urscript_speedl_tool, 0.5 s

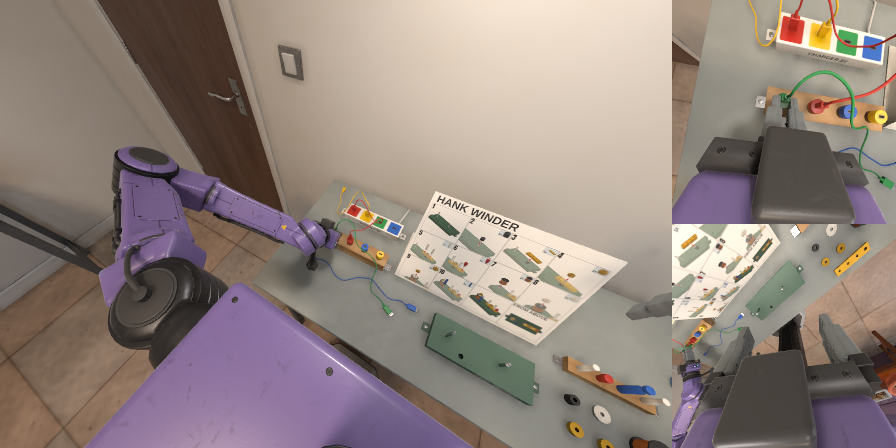R 455 327 33, 0 100 0, 48 0 -88, 94. L -6 629 401, 32 77 55, 87 0 -50, 11. Base. Camera 711, 0 82 57, 100 0 0

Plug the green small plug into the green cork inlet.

speedl(in_tool([0.000, 0.000, 0.000, 0.00, 0.00, 0.00]), a=5) # right
rq_move(0) # right
speedl(in_tool([0.003, -0.001, -0.002, 0.00, 0.00, 0.00]), a=5) # left
rq_move(254) # left
set_base([0.000, 0.000, 0.000])
